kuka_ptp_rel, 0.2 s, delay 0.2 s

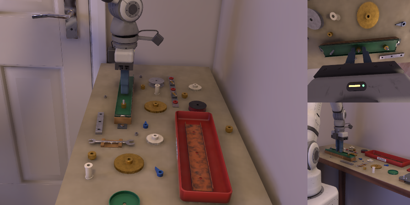R joints -17 25 109 0 45 31, 533 143 45, 0 0 -100, -25 -97 0, 22. Torso joints 435. Base. Camera 367 -687 444, 26 85 -47, 96 -27 5

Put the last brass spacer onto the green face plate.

PTP_REL {A1 -1.31, A2 1.69, A3 -4.97, A4 -0.01, A5 3.35, A6 1.31}
